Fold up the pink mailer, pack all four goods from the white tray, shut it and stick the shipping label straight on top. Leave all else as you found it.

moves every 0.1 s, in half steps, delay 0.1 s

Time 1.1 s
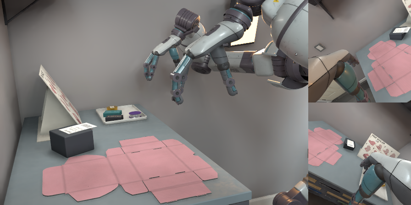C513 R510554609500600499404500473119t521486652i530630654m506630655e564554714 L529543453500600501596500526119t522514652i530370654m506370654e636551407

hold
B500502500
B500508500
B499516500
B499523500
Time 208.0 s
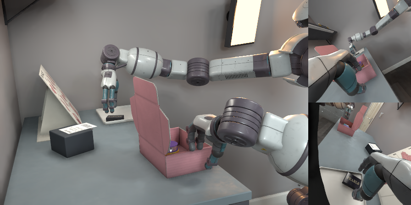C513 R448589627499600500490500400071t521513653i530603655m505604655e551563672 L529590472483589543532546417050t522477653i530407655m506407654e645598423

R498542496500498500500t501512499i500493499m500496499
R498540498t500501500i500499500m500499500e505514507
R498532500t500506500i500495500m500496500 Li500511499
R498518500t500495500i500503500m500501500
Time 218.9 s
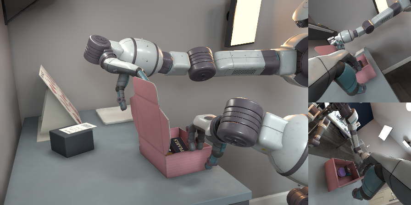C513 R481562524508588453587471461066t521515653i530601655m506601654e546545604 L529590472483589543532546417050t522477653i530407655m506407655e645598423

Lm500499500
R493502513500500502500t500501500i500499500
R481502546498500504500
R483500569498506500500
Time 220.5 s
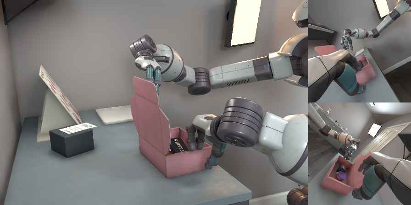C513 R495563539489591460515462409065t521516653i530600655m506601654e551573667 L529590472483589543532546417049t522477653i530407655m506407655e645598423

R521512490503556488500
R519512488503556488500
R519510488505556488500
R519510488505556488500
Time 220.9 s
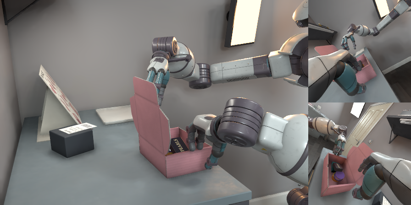C513 R500565538482593469473465410065t521516653i530600655m506601654e553568675 L529590472483589543532546417049t522477653i530407655m506407655e645598424

R520510486505556488500 Li499511499
R520512484505558488500
R518512482507558489500e477474447 Lm500498500
R519512476509556487500e474470437
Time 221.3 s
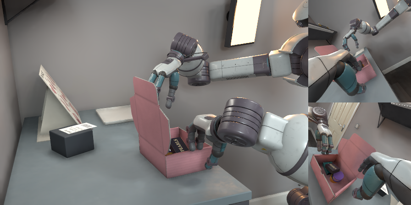C513 R504567537481596479440472425065t521516653i530600655m506601654e551564672 L529590472483589543532546417049t522477653i530407655m506407655e645598424

R522516462511552487500e471472413 Li500511498
R524522440511546487500e471476392
R524526418513532487500e473478375
R522524402515516489500e479480369
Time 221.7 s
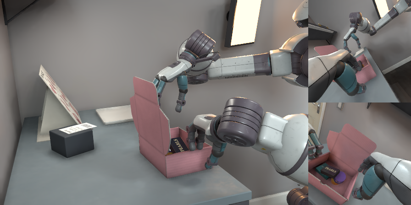C513 R510571530485599493411483457065t521516653i530600655m506601654e546559655 L530590472483589543532546417050t522477653i529407655m506406654e645598424

R521530396515506491500e489488376 Li501510498
R517534397515504491500e496490381
R511540411513502491500e501494396
R505538428511500493500 Lm499499501
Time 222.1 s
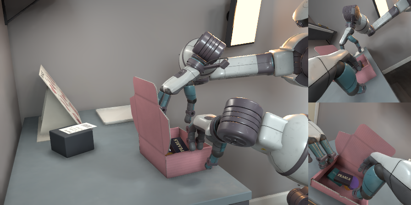C513 R515576510492600504407494464065t521516653i530600655m506601654e543556628 L529590472483589543532546417050t522477653i530407654m506407654e645597424

R501528454509500495500
R500514478 Li500511499
hold
hold
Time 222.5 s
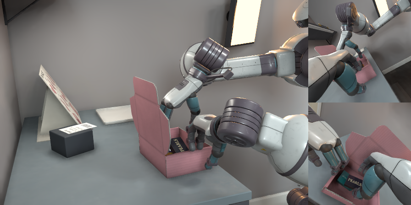C513 R516582499497599510407501464065t521516653i530600655m506601654e544556615 L529591472483589543532546417050t522477653i530407654m506407654e645598423

hold
R496514500
R494526501 Lm500499501
R494532503
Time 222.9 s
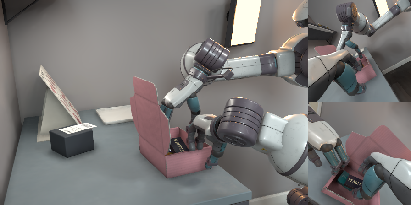C513 R516582499496599510407500464065t521516653i530600655m506601654e544557616 L529590472483589543532546417050t522477653i530407655m505407654e645598423

R494530503
R496528502
R496528500
R498526500e500506502
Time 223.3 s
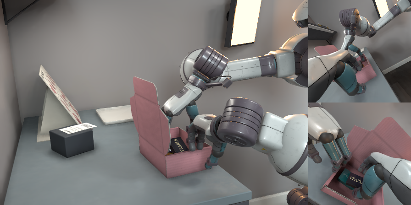C513 R515588500496599510407500464065t521516653i530600655m506601654e544560617 L529590472483589543532546417049t522477653i530407655m506407655e645598423

R498522500
R498512498
hold
Lm500498500
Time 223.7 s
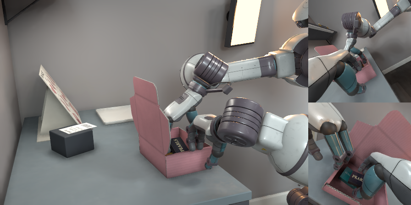C513 R516592500496599510407500464065t521516653i530600655m506601654e544562618 L529590472483589543532546417049t522477653i530407655m506407655e645598423

hold
Rt500502500i500498500m500498500
Rt500505500i500495500m500495500 Lm501498501
hold
Rt500504500i500495500m500495500
Rt500504500i500494500m500495500
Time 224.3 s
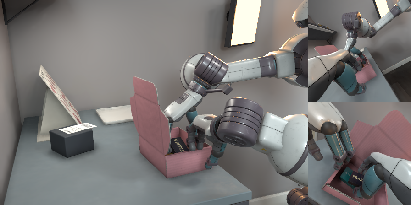C513 R516592500496599510407500464056t522520653i530596655m506596654e544562618 L529590472483589543532546417050t522477653i530407655m506407655e645598423

Ri500494500m500495500
Rt500504500i500494500m500495500 Lm500498500
Rt500504500i500493500m500495500
Rt500504500i500493500m500495500
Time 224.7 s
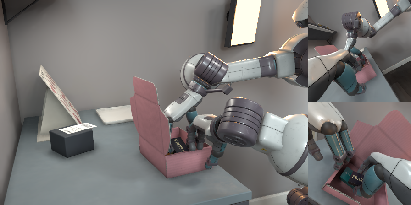C513 R516592500496599510407500464046t522524653i530589655m506590654e544562618 L529590472483589543532546417050t522477653i530407655m506407654e645598423

Rt500504500i500498499m500495500 Lm499499501
Rt500499500m500499500
R498504500t500505499i500495499
Rt500509498i500491499m500498499
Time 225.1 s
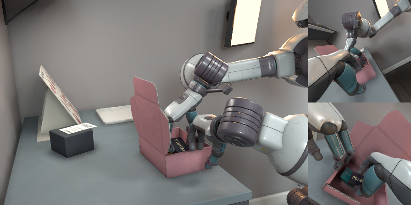C513 R516592500496599510407500464043t522524654i530587654m506587655e544562618 L529590472483589543532546417050t522477653i530407655m506407655e645598423

Rt501514498i500490499m500497499
R496502498t501512498
R497500492494500497500t501513498i500490498m500496499
R500498484486500495500
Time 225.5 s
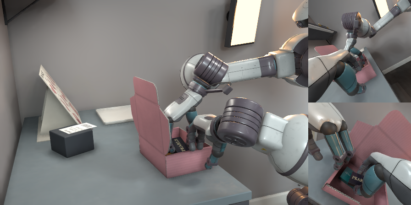C513 R516592500496599510407500464040t521525653i530585655m506587654e544562618 L529590472483589543532546417049t522477653i530407655m506407655e645598423

R500498484483498494500
R498500484481498494500
R495506487479498492500
R495510489477498490500
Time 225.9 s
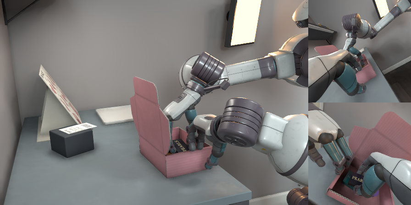C513 R516592496501600496407500463040t521525653i530585655m506587654e544566620 L529590472483589543532546417050t522477653i530407655m506407655e645598423

R497514492479498490500
R495516493479498492500e505534529
R494520497481500492500 Lm500498500
R496520502483500494500
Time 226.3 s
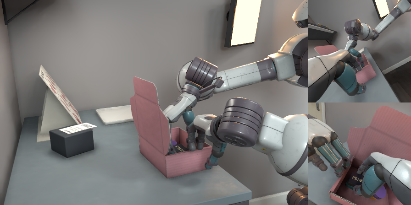C513 R516594494508598481408500462040t521525653i530585655m506587654e545574625 L529590472483589543532546417050t522477653i530407655m506407655e645598423

R498516502
R498510500496500498500
hold
hold
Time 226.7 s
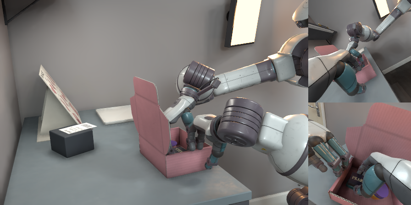C513 R516595494510596474408499462040t521525653i530585655m506586654e546578629 L529590472483589543532546417050t522477653i530407655m506406654e645598423

R498506498t501509499i499493499m500498500
R498504498t500503500i500498500m500499500 Lm500499501
Rt500499500i500501500m500501500
hold
Rt500499500i500501500m500501500
Ri500501500m500502500
Rt500497500i500503500m500504500
R498498498502500500500t500494499i500508499m500509500
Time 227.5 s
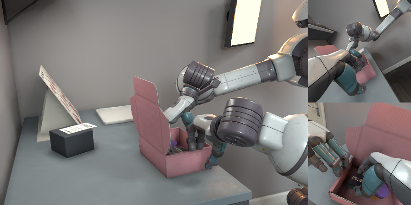C513 R516595494510596474408500462044t521523653i530587655m506587654e546578628 L529590472483589543532546417050t522477653i530407655m506407655e645598423

R500466500507500507500t500491499i500512499m500513500
R503430508513500513500t500490500i500513499m500515500e487438487 Lm500499500
R501424534514500518500t500494500m500513500e487432511
R497440566514502520500t500499500m500505500e492448543
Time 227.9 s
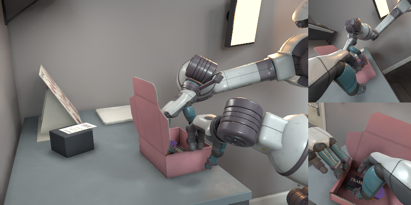C513 R516588495505598479408497462064t521515653i530598655m506600654e545572627 L529590472483589543532546417050t522477653i530407655m506407655e645598423

R495458592512502517500m500499500e497464568
R492466600513502515500e500470580
R489474603513502515500m500497501e505478587
R489476603511502513500t500500501e509480587 Lm500500501
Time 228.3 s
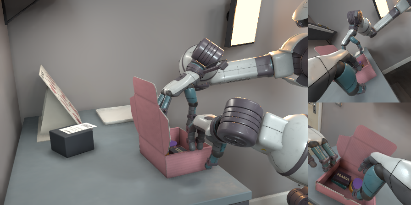C513 R515577513491599488408487463069t521513653i530602654m506604654e544563640 L529590472483589543532546417050t522477653i530407655m506406654e645598424

R483480605507500509500e515486594
R477488604504498504500e520494597
R472490594502486504500e528502603
R470490577500472504500e534506602 Li500511499
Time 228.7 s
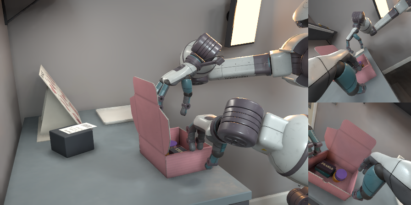C513 R512573533483598493409482462069t521513653i530602654m506602655e547561660 L529590472483589543532547417050t522477653i530407655m506407655e645598423

R469490549497456508500e535512590
R469490523495446510500e531514570 Lm500499500
R473490505493442511500
R474490497493442511500
